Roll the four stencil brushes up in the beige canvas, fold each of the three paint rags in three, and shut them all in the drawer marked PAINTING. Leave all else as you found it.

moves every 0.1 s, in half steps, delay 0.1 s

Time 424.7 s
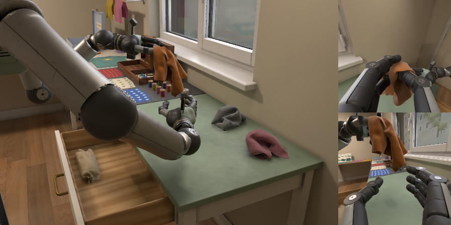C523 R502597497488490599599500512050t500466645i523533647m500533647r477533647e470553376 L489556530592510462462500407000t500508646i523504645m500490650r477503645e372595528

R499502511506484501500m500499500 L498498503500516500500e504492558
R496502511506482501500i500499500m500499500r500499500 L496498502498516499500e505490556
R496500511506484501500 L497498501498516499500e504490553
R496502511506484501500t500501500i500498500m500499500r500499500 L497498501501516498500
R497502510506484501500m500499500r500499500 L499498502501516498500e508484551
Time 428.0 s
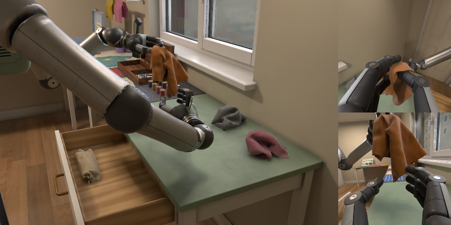C523 R498596511463480590592500538048t500467645i523531647m500532647r477532647e475560397 L489557531579510439439500421000t500508646i523504645m500490650r477503645e373589555

R494494515
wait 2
R498498499
hold
Rt500502500i500498500m500498500r500498500
Rt500505500i500494500m500495500r500495500
hold
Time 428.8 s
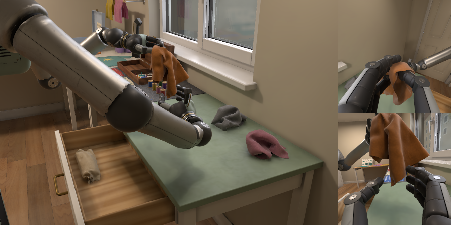C523 R497596513463480591592500538048t500466645i523531647m500532647r477532647e475560398 L489557531579510439439500421000t500508646i523504645m500490650r477503645e373589555

Rt500505500i500494500m500495500r500494500
Rt500505500i500494500m500495500r500494500
Rt500505500i500494500m500495500r500495500
Rt500505500i500494500m500495500r500494500
Rt500505500i500494500m500495500r500494500
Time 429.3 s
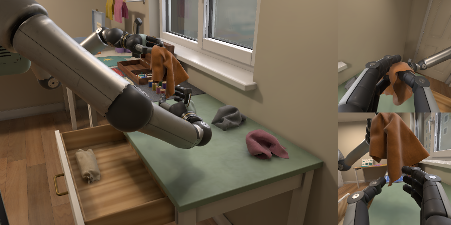C523 R497596513463480591592500538034t500473645i523523647m500525647r477524647e475560398 L489557531579510439439500421000t500508646i523504645m500490650r477503645e373589555

Rt500505500i500494500m500495500r500494500
Rt500505500i500494500m500495500r500494500
Rt500505500i500494500m500495500r500494500
Rt500505500i500494500m500495500r500494500
Rt500505500i500494500m500495500r500494500
